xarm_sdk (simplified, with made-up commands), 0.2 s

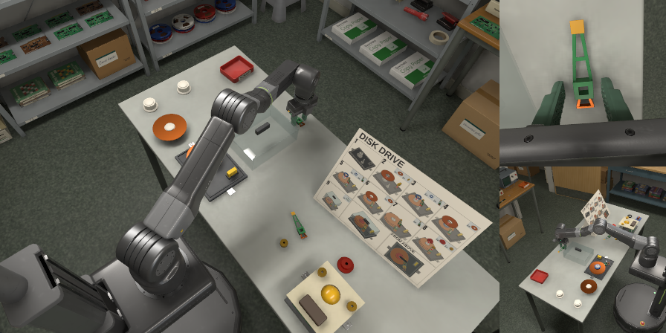R 792 186 14, 0 0 -100, 99 -10 0, 42. Base. Camera 81 -389 1100, 33 41 -85, 79 -62 1
arm.set_servo_cartesian([792.4, 186.4, 14.4, 180.0, -0.3, 84.2])
arm.set_gripper_position(324)
base.move(0.0, 0.0, 0.0)

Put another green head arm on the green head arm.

arm.set_servo_cartesian([793.0, 186.8, 14.5, 180.0, -0.1, 84.2])
arm.set_gripper_position(15)
base.move(-0.1, 0.1, 0.0)
